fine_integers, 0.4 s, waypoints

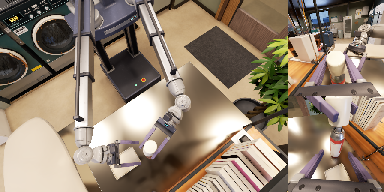R 869 -383 133, 39 68 -63, 87 -50 0, 80. L 900 -338 237, 26 -95 -20, -97 -26 0, 51. Camera 961 -337 909, -36 17 -92, 57 82 -7
86871,-38301,13346,-21627,-12542,-10350,8000,90029,-33810,23656,15651,-11949,12813,5115

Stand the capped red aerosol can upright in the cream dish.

89114,-34452,13371,-21623,-12543,-10349,8000,90150,-33803,23705,15649,-11937,12824,4228
